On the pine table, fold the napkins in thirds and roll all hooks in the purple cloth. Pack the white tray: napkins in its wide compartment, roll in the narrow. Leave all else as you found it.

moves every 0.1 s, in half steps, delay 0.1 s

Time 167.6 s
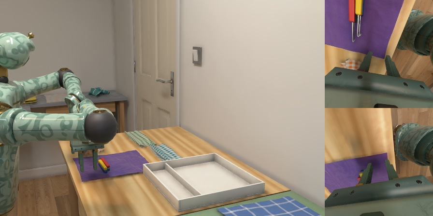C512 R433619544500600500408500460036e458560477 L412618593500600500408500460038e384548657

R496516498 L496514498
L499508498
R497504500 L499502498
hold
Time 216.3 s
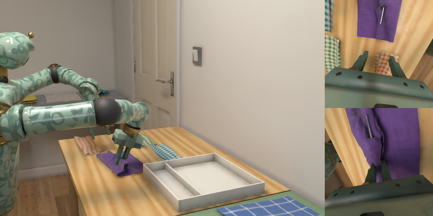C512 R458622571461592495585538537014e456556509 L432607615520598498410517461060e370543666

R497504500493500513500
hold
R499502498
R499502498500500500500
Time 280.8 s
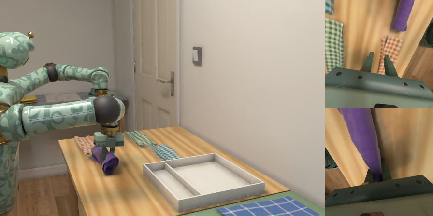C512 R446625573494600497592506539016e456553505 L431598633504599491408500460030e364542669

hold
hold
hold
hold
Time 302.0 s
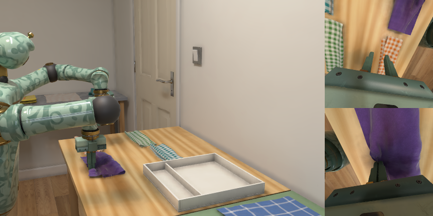C512 R431626567499600500592501539002e457553502 L431599633504599491408500460030e364542669

R495474496
R496462498
R496460498
R499462498
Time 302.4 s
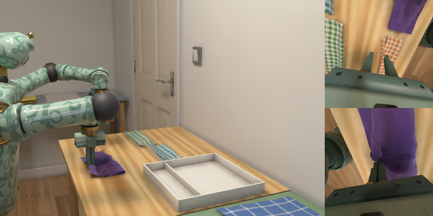C512 R430620566499600500592501539002e456549501 L431598633504599491408500460030e364542669

R500462500
R504460502
R510460503
R518460507498500501500
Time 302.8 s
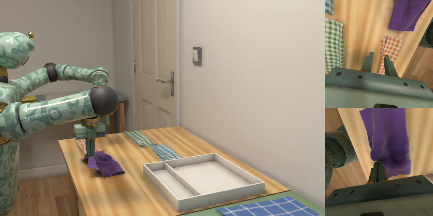C512 R431611567498600500592501539002e456544500 L431599633504599491408500460030e364542669

R523460510497500502500
R527464512
R530468512498500501500
R534470514
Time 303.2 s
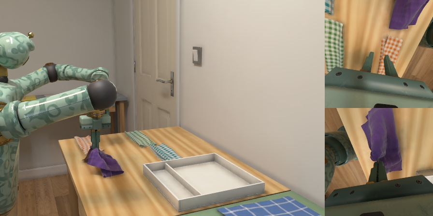C512 R437604569497600498592503539002e455540501 L431599633504599491408500460030e364542669

R536472517498500501500
R542476521
R547478522500500503500
R550482522
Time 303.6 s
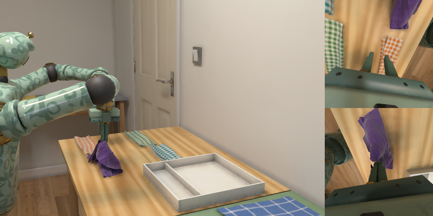C512 R446598573495600498592505539002e453537503 L431599633504599491408500460030e364542669

R550488522
R550498522
R550504522
R550510522500500497500
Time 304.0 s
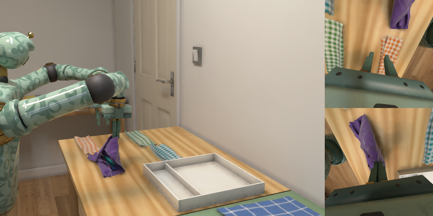C512 R457597578494600498592506539002e452538508 L431599633504599491408500460030e364542669

R550514522
R547518522500500497500
R546520520502500496500
R543524520
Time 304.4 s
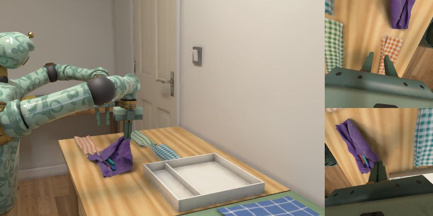C512 R467601583496600498592505539002e451541515 L431599633504599491408500460030e364542669

R542526518502500496500
R538532516502500496500
R535536516504500495500
R531538514502500496500
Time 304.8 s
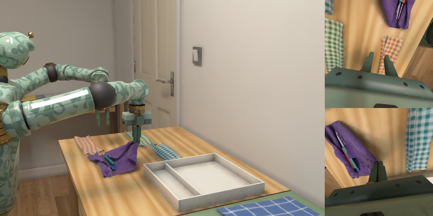C512 R476608586498600499592502540002e451546520 L431599633504599491408500460030e364542669

R526536510
R519532508500500497500
R515528506
R512526506
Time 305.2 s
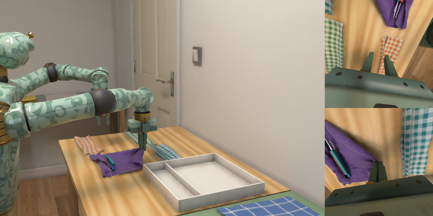C512 R481615588500600499592501539002e449552525 L431599633504599491408500460030e364542669

R509526505
R508524504
R504520502
R500512500
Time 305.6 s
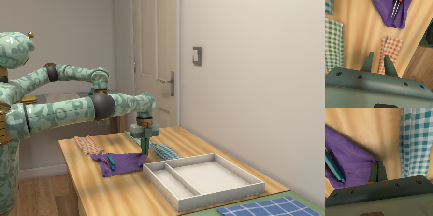C512 R483620589500600499592501539002e449556527 L431599633504599491408500460030e364542669

hold
hold
R500498500
hold
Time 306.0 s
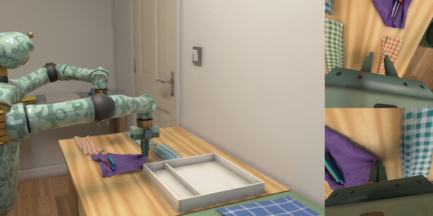C512 R483621589500600500592500539002e449556527 L431599633504599491408500460030e364542669

hold
hold
hold
R496490498 L501504482508500491495
R492482496 L503510462517500479500
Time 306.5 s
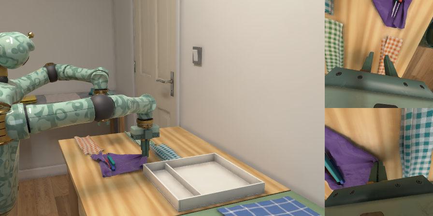C512 R483621589500600499592500539002e449556527 L431599632506600493409503460025e364542669

R491476495 L505512451519500475495
R492478496 L508512451517500477500
R495480496 L510514451516498478495
R495482496 L512514450516498478500
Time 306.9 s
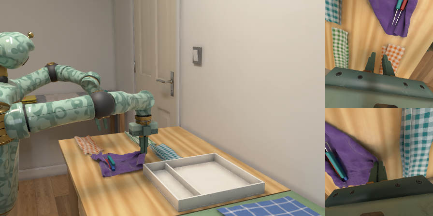C512 R481616589500600500592500540002e449553525 L433602622523597506411524461015e368542667

R492482496 L512512450514498479495
R493484498 L514512449511500481500
R494488499 L516514449509500483497
R496490498 L519512450508500484500
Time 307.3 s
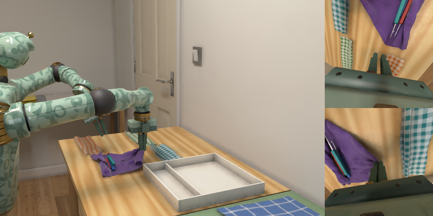C512 R480613588500600500592500539002e450551524 L436605611537592515416540463004e377541661

R495490496 L519512450508500484497
R495492496 L521512448507500487500e549494455
R496494498 L524512449506500488500
R499494498 L525510448505500486500
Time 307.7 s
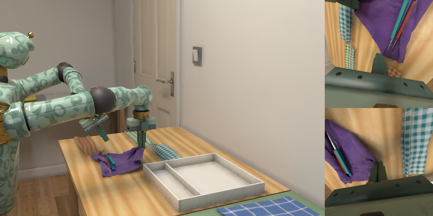C512 R479612588500600500592500540002e450549523 L441608600546587520421550465000e387541652

R496494498 L527512446505500486500
R496494498 L530512447506500488500
L531510446505502491500
R497496500 L534510446503502490500
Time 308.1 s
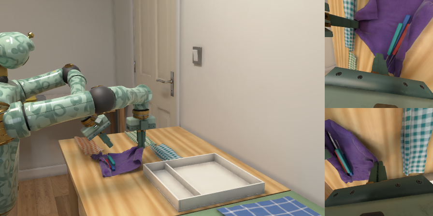C512 R479611588500600500592500539002e450549522 L448611589553582523425558468000e396542640

L536510445503500490500
R497496500 L534510449502500493500
L520506467
hold
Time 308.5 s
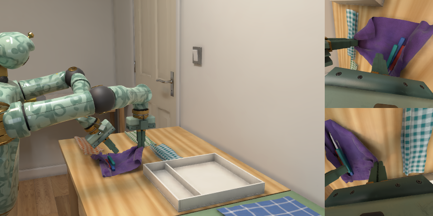C512 R479611587500600500592500539002e450548522 L455613579556579524427561469000e403544630

L500498500
hold
hold
L511516501
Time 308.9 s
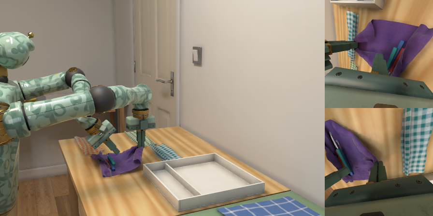C512 R478611588500600500592500539002e450548522 L455613579556579524428561469000e403544630

R501498502 L524532504
R504500502 L529536505
R503500500 L525530506
L516522505
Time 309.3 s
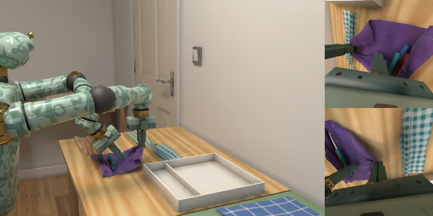C512 R479611588500600500592500540002e450549523 L460620580556579524427561469000e404550629

R500498500 L509516505
L502510506
L495506509e498494504
L488504514e495484506
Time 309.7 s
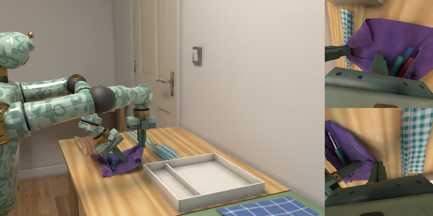C512 R479611588500600500592500540002e450549523 L461623582556579524428561469000e404551629

L486502518e493482511
L484500522
L484502525
R500498500 L487502525
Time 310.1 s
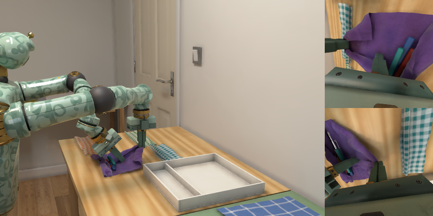C512 R479611588500600500592500539002e450549523 L458623586557579524428561469000e402549633

R500500500 L488502524
L488500524
R503502500 L488502527
R503504500 L486502528
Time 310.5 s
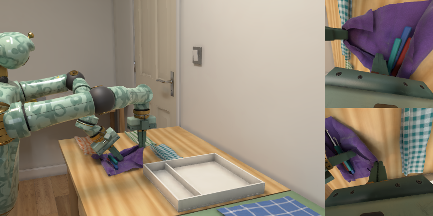C512 R480611588500600500592500539002e450549523 L456624592557579524428561469000e400548638

R501506502 L486502528
R501504502 L489500529
R501504502 L493500531
R503506500 L497500532
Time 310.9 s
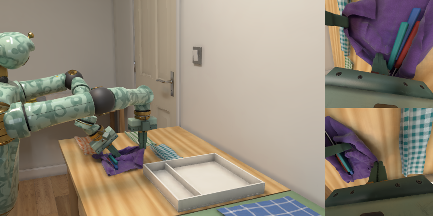C512 R480612588500600500592500539002e450550524 L454624598557579524428561469000e396548643

R503508500 L501500534
R501508502 L506498534
R501508502 L509498534
R503508500 L510498533
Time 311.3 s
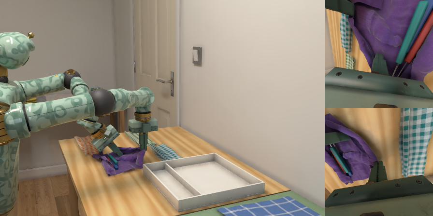C512 R481614589500600500592500539002e449552525 L455624605557579524428561469000e393548648

R503510500 L512500531500500503500
R503510500 L516500531498500504500
R504510502 L519498531498500507500
R504510502 L522498528498500507500
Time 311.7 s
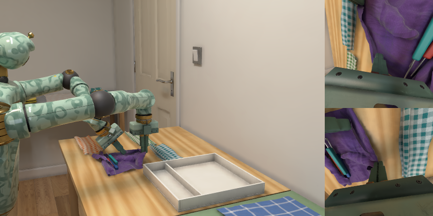C512 R482617589500600500592500540002e449553526 L459624612554581523426559468000e390549651

R501508502 L522498526498500507500
R500508500 L524498524496500505500
R500506500 L526498523496500505500
R500506500 L527498522496500505500
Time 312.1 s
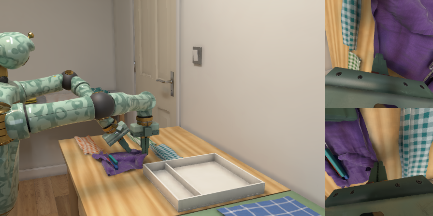C512 R482619589500600500592500539002e449555526 L464624618550584521423554467000e389550652

R500506500 L530496520499500506500
R500504500 L532496518499500506500
R500502500 L531496517498500504500
L519498511
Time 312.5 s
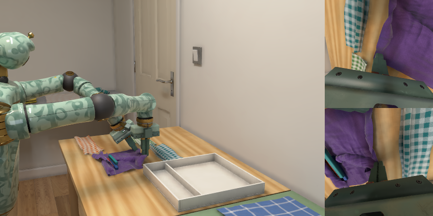C512 R483620589500600500592500539002e449556527 L471624622546586520421550466000e391551651

hold
L499498498500500500500
hold
hold
L492492496498500504500
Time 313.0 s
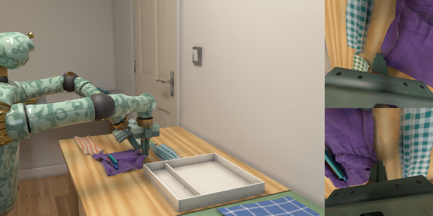C512 R483620589500600500592500539002e449556527 L471624622546587520421550466000e391551650

L484486492496500511500
L479486493495500514500
L479492493495500514500
R500500500 L483496491494500512500
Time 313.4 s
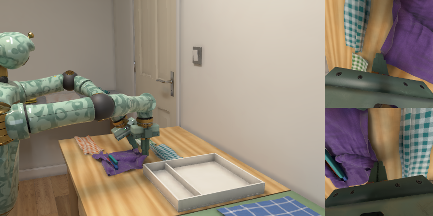C512 R483620589500600500592500539002e449556527 L468622621540590517417543464000e391549651

L483498491493500513500
L484504489493500513500
L484508489494500512500
L483514488495500514500
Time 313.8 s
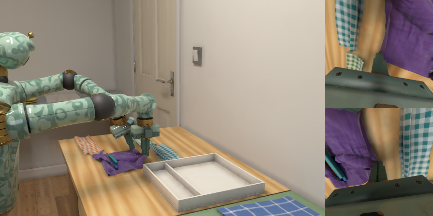C512 R483620589500600500592500539002e449556527 L465623619531594513413533463000e391550650

L484516489495500514500
L489510493
hold
hold
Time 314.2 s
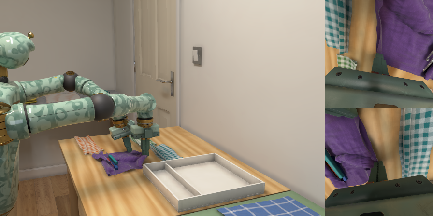C512 R483620590500600500592500540002e449556527 L463625617524597510411526462000e392551649

hold
L500500500
hold
L500502500
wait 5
R502500496
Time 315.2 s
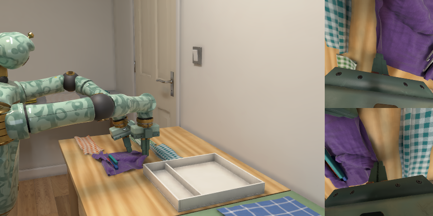C512 R483620589500600500592500539002e449556527 L463625617524597510411526462000e392551649

R505504491
R506506488
R507504489
R509502488
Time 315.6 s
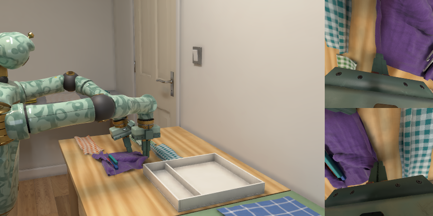C512 R484621588500600500592500540002e449556525 L463625617524597510411526462000e392551649

R509504488
R509504488
R507504489 L497502500
R507504489
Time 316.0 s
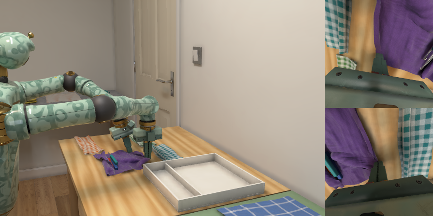C512 R486622585500600500592500539002e450557524 L463625617524596510411526462000e392551649

R504504489
R502502493
hold
R500500500 L498502501
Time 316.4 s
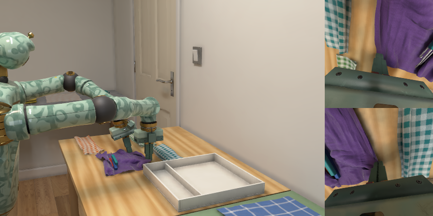C512 R487623584500600500592500539002e451557523 L463625617524596510411526462000e392551649

hold
hold
L504502505
L508502507
L511500507
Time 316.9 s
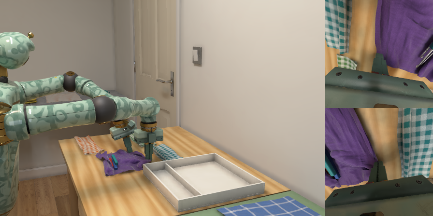C512 R487623584500600500592500539002e451557523 L464625618524597510411526462000e392551649

L512500509
L512498509
L511498507
L511498507
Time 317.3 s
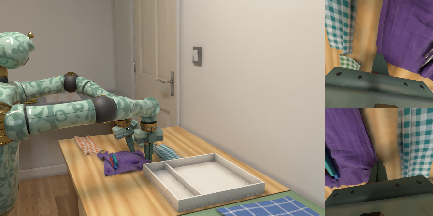C512 R487623584500600500592500539002e451557523 L466625619524597510411526462000e393552648

L512498506
L512498506
L511498507
L511498507
